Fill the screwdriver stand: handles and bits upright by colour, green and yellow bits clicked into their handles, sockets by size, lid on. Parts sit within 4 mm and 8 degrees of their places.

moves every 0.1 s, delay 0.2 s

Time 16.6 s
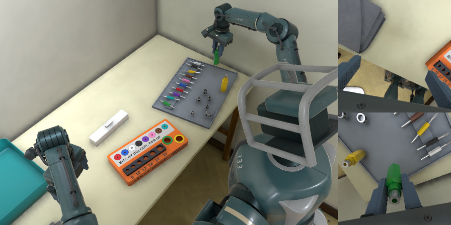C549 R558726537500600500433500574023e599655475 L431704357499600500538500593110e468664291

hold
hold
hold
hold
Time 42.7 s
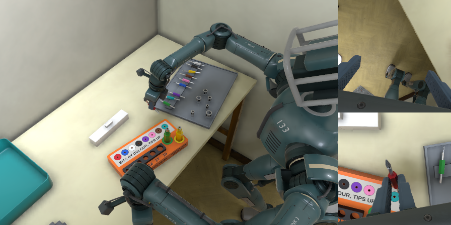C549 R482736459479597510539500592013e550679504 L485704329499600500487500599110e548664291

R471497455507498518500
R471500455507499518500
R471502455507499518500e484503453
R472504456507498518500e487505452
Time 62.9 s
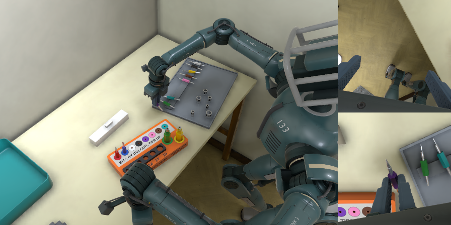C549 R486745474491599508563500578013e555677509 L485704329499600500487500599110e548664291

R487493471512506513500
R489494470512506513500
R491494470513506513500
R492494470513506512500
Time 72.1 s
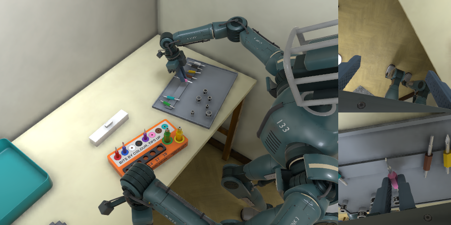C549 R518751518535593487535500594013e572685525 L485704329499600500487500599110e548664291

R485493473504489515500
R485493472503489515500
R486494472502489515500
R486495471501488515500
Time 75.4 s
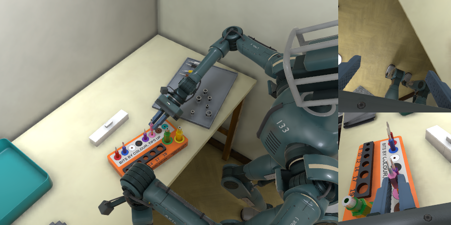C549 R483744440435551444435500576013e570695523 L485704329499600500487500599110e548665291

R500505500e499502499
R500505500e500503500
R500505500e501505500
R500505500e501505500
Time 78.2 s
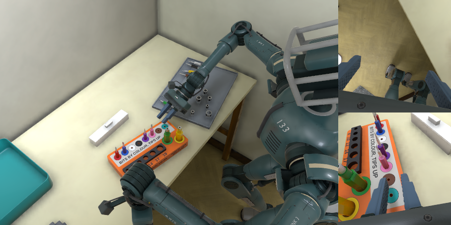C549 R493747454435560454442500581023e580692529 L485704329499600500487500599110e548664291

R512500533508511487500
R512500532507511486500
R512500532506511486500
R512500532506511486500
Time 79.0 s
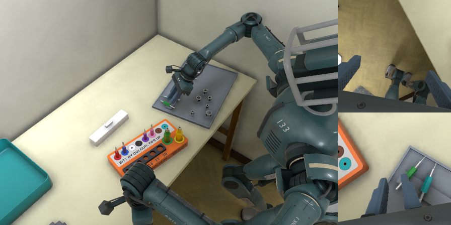C549 R503747483456589487472500596023e588684532 L485704329499600500487500599110e548664291

R513500531503511485500
R513500531502511485500
R513500531502511485500
R513500530501511485500
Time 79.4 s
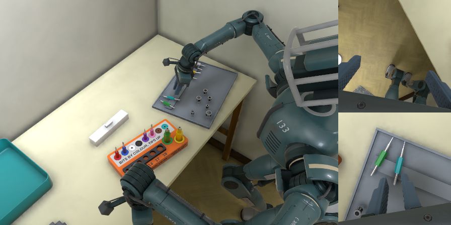C549 R509747496476597497488500599023e588682533 L485704329499600500487500599110e548665291

R513501530500511485500
R513501530500511485500
R513501530499511485500
R513501529499511486500
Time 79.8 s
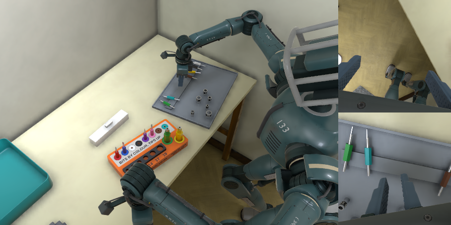C549 R515747510499600500505501600023e587681532 L485704329499600500487500599110e548665291

R514502529498511486500
R513502528497511485500e489497495
R513503528497511485500e486498494
R512504527497511486500e484504494
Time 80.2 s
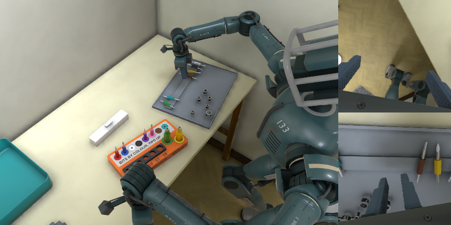C549 R521747523520598495522501598023e585682531 L485704329499600500487500599110e548665291

R511509522496511486500
R508511515495510487500
R505510508496508490500
R502507502497505494500
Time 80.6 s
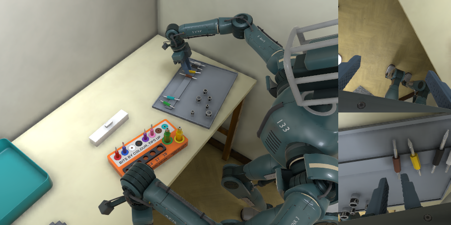C549 R526750533539591484538500592023e578683528 L485704329499600500487500599110e548664291

R500504499499502497500
hold
R500500500
hold
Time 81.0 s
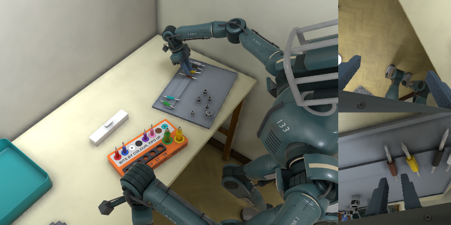C549 R526752534545587478544500590023e572686525 L485704329499600500487500599110e548664291

R500501500
R500507500500501500500
R500513500
R500515500500501500500
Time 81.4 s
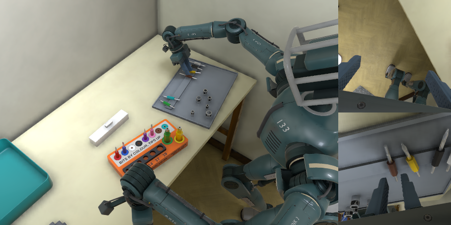C549 R526753534545587478544500590023e572686525 L485704329499600500487500599110e548664291

R500513500
R500508500
hold
hold
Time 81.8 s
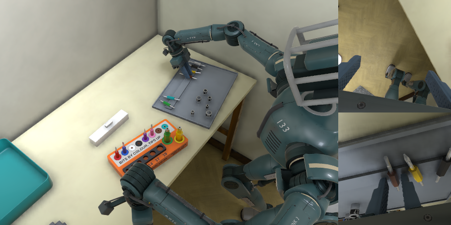C549 R527759534545587478545500589023e571689524 L485704329499600500487500599110e548664291

R500500500500500500478
hold
hold
hold
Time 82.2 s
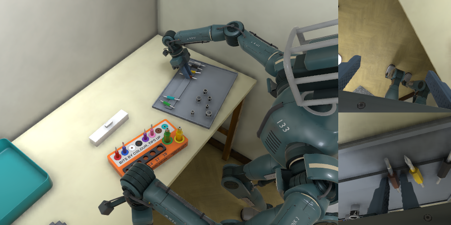C549 R526759534545587478545500589015e570690524 L485704329499600500487500599110e548664291

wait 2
R500497500
R500493500
R498487496500499501500
R496483490501498503500
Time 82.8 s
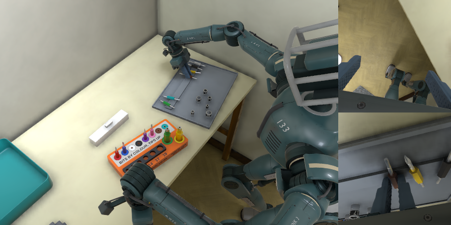C549 R526759534545587478545500589013e571689524 L485704329499600500487500599110e548664291

R493484482503495507500
R489488476505492511500
R487490473505491513500
R487491473505491514500
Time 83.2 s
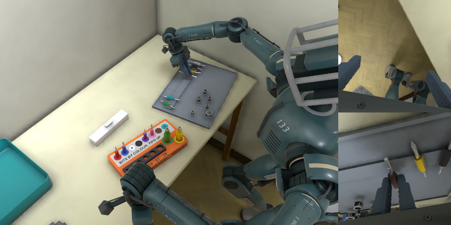C549 R525752530541589481542500591013e574685526 L485704329499600500487500599110e548664291

R487493472504490514500
R487494471504490515500
R487494471503490515500e509493503
R486494471502490515500
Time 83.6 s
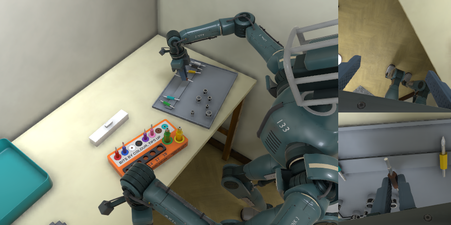C549 R519749518523597493528500596013e580682529 L485704329499600500487500599110e548664291

R486494471502490515500
R486494470502489515500
R486494469501489515500
R486494469500490515500
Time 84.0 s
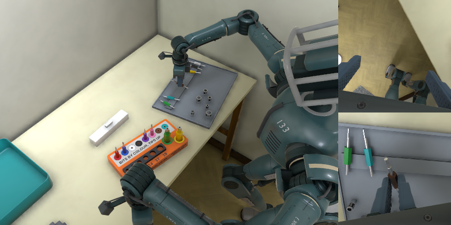C549 R513746505501600500513500599013e583680530 L485704329499600500487500599110e548664291

R487495469500490515500
R486495469499490516500
R486495468498490516500e500499500
R487495469498490515500e498498499
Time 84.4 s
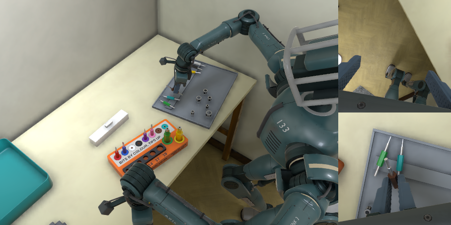C549 R507744491478598500497500600013e583680530 L485704329499600500487500599110e548664291

R487494468498490515500
R487495467497490515500
R487495467496489515500
R487495467495489515500
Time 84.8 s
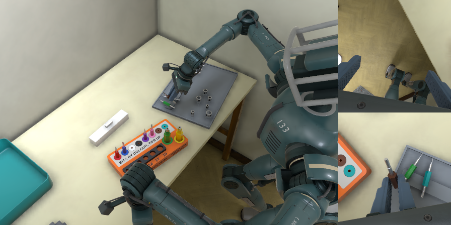C549 R501741477457590492482500598013e582680530 L485704329499600500487500599110e548664291

R488496467495490515500
R488496467495490515500
R488498467494490514500e490507496
R488500468493490514500
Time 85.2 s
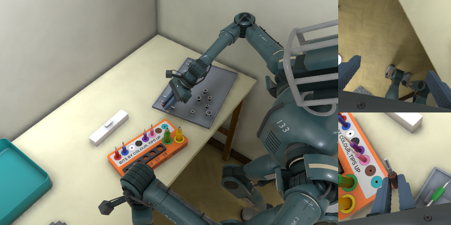C549 R496739463440577479467500594013e579683529 L485704329499600500487500599110e548664291

R490504473493490514500
R493508479493490513500
R497507488494493510500
R499506496496495507500
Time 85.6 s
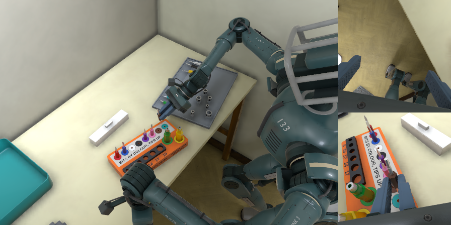C549 R491740449430560462452500588013e575688527 L485704329499600500487500599110e548664291

R500504500
hold
hold
hold
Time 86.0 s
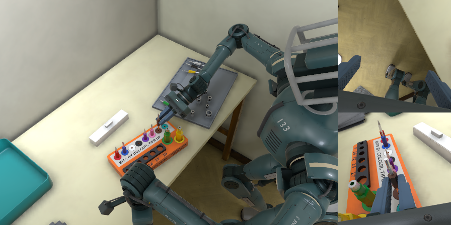C549 R490743446428550453445500584013e577695528 L485704329499600500487500599110e548664291

R499502500
R499504499
R500505499
R500506500
R500506500e501509499
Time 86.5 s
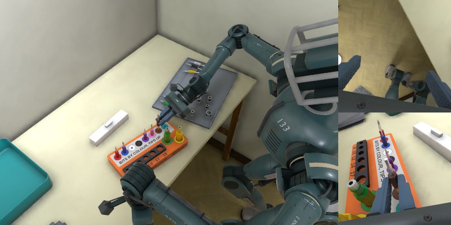C549 R490743446428550453445500584013e576695527 L485704329499600500487500599110e548664291

R500505500e502508500
R500505501e503509500
R500505500e502507500
R500506500e501507499
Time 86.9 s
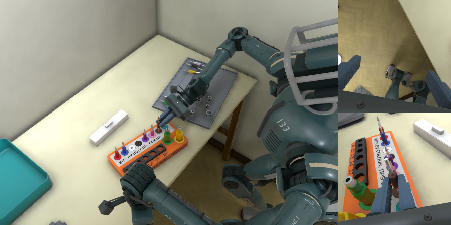C549 R490746446428550453445500584013e577698527 L485704329499600500487500599110e548664291

R499505500e501507499
R500505500e501507499
R500505500e502509499
R500505500e502508499
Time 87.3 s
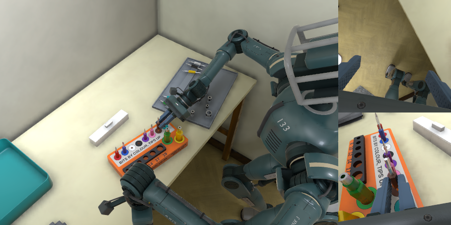C549 R490748446428550453445500584013e578702527 L485704329499600500487500599110e548664291

R500506500e502508499
R500506500
R500505500500500500513
hold
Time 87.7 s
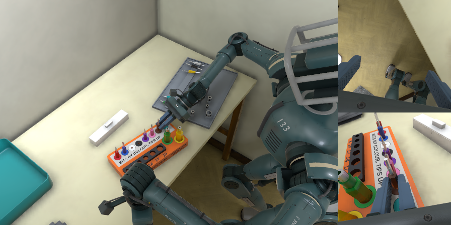C549 R490751446428550453445500584013e578705526 L485704329499600500487500599110e548664291

hold
hold
hold
hold
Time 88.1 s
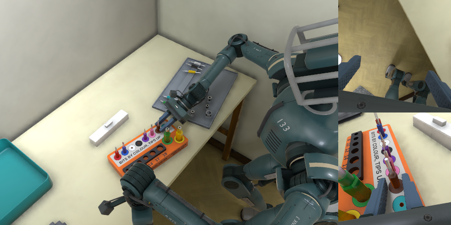C549 R490752446428550453445500584026e578706526 L485704329499600500487500599110e548664291

R505497504
R510493507
R515485510
R517478511
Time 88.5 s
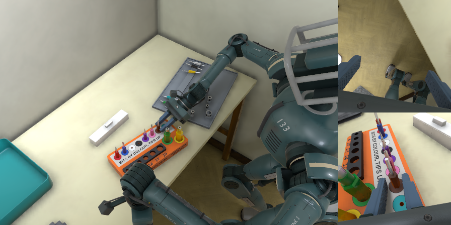C549 R491751446428550453445500584026e579706527 L485704329499600500487500599110e548664291

R512473507
R505470503
R501475501
R500483500e499487501
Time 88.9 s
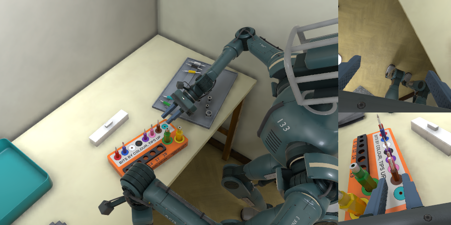C549 R497743450428550453445500584026e586700531 L485704329499600500487500599110e548664291

R500491500e500493501
Re500498500
hold
hold
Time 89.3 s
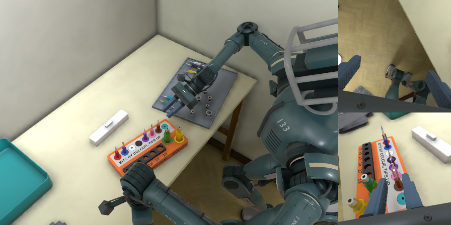C549 R497734451428550453445500584026e587695532 L485704329499600500487500599110e548664291

hold
hold
hold
R500501502502502498503
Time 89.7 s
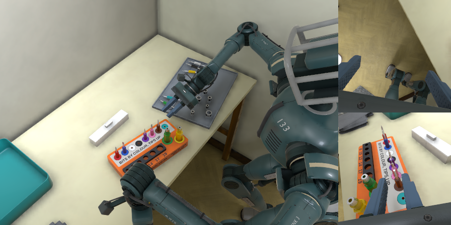C549 R497734451428550453445500584026e587695532 L485704329499600500487500599110e548664291

R500501506504504495500
R500502511505506490500
R500504517507508487500
R501505520508510486500
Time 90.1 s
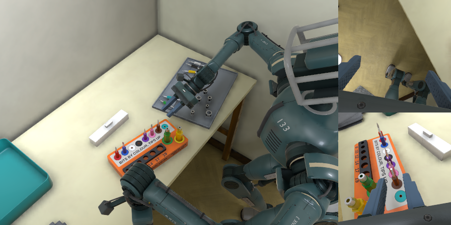C549 R497735452429556458449500586029e586694532 L485704329499600500487500599110e548664291

R501506522507510485500
R501506523506510484500
R501506523506510484500
R501505523506510484500
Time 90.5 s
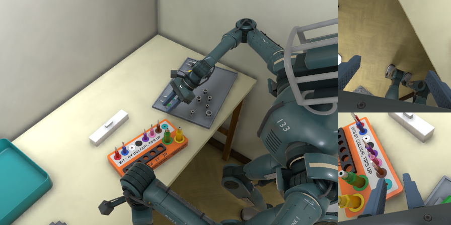C549 R497737461438574474461500592029e583690531 L485704329499600500487500599110e548664291

R502505523505510484500
R502505522504510484500
R502505522504511484500
R503505522504510484500e488491493
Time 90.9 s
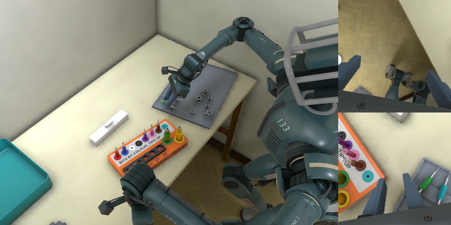C549 R498739471455589488476501597029e579687529 L485704329499600500487500599110e548664291

R503506522503510484500
R503505521502510484500
R503506520501510483500
R503506520500510483500
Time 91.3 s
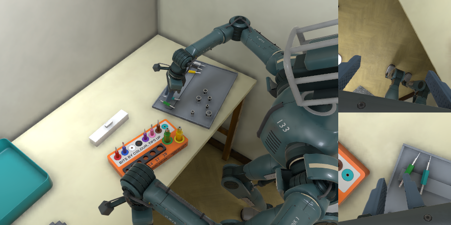C549 R499741481477597498491500600029e574684526 L485704329499600500487500599110e548664291

R503507519500510483500
R504508519500510483500
R504508518499510484500
R503509517498510484500
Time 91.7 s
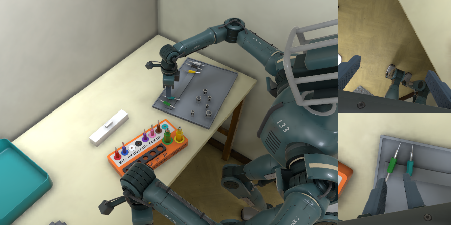C549 R501744489503600500506500600029e568684522 L485704329499600500487500599110e548664291

R503512514497510484500
R503513509497510484500
R503513504497509485500
R503510500497507489500
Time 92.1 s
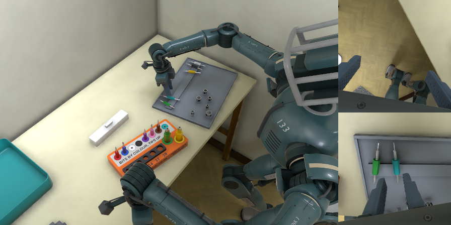C549 R502748496527596494522500598029e561687517 L485704329499600500487500599110e548664291

R502506499498505493500
R501502500499503496500
hold
hold
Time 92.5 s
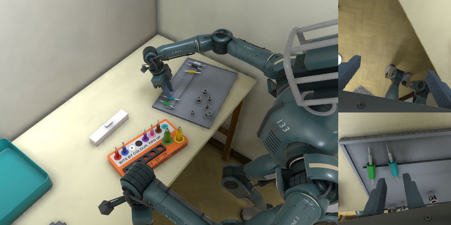C549 R503752496540591487531500595029e556691512 L485704329499600500487500599110e548664291

hold
R499502500500500499500
R499506500499500496500
R500511501498500495500
R500513501498500495500
